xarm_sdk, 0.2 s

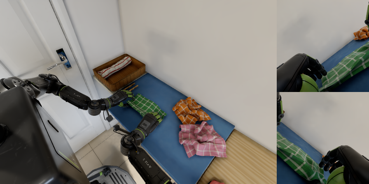R 461 2 31, 60 11 -79, 78 14 61, 33, tips 15 23 124, 21 70 125, 4 70 126, -13 70 122, -28 72 109. L 459 188 31, 61 -5 -79, -79 7 -61, 33, tips 15 -23 124, 21 -70 126, 4 -71 125, -13 -71 122, -28 -73 109. Base. Camera 162 -265 669, 44 54 -72, 75 -66 -4
right.set_servo_cartesian([461.3, 2.0, 30.7, 142.1, 0.0, 100.6])
right.set_gripper_position(288)
right.move_thumb(15.1, 22.7, 124.0)
right.move_index(21.1, 70.4, 125.0)
right.move_middle(3.8, 70.3, 125.6)
right.move_ring(-13.0, 70.3, 122.1)
right.move_little(-27.8, 72.3, 109.0)
left.set_servo_cartesian([459.2, 187.7, 30.7, -142.2, 0.0, -94.9])
left.set_gripper_position(290)
left.move_thumb(15.2, -22.6, 124.2)
left.move_index(21.0, -70.2, 125.6)
left.move_middle(4.1, -70.6, 125.5)
left.move_ring(-12.6, -70.6, 121.6)
left.move_little(-27.7, -73.2, 108.9)
base.move(0.0, 0.0, 0.0)

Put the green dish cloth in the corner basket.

right.set_servo_cartesian([457.6, -1.9, 42.9, 142.9, -0.2, 101.3])
right.set_gripper_position(354)
right.move_thumb(15.1, 18.7, 124.0)
right.move_index(21.1, 74.9, 125.0)
right.move_middle(3.8, 74.7, 124.6)
right.move_ring(-13.0, 75.3, 121.1)
right.move_little(-27.8, 77.3, 109.0)
left.set_servo_cartesian([456.2, 182.9, 42.8, -142.8, -0.2, -94.2])
left.set_gripper_position(353)
left.move_thumb(15.2, -18.1, 124.2)
left.move_index(21.0, -75.7, 125.6)
left.move_middle(4.1, -75.6, 125.5)
left.move_ring(-12.6, -76.1, 121.6)
left.move_little(-27.7, -78.2, 108.9)
